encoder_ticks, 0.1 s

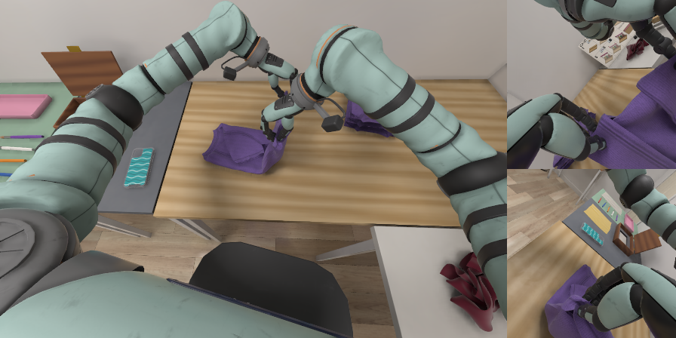R joints 73 26 -44 103 109 -102 21, 424 50 185, 0 -8 -100, -2 100 -8, 1, tips 14 35 103, 18 48 105, 4 48 105. L joints 72 43 -45 79 130 -79 -27, 559 51 185, 0 -25 -97, -1 97 -25, 1, tips 14 -33 104, 18 -48 105, 0 -46 105. Torso joints 214. Base. Head 15 52. Camera 147 20 537, 45 16 -88, 25 -97 -4
2876,2349,1547,3224,3291,889,2288,1,14,35,103,18,48,105,4,48,105,2864,2532,1540,2948,3531,1152,1737,1,14,-33,104,18,-48,105,0,-46,105,214,0,0,2048,2216,2644

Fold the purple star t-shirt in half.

2881,2341,1545,3219,3286,891,2292,0,18,66,84,16,25,93,4,36,99,2866,2545,1532,2950,3545,1159,1725,0,19,-69,82,16,-23,92,4,-34,99,213,0,0,2048,2216,2644
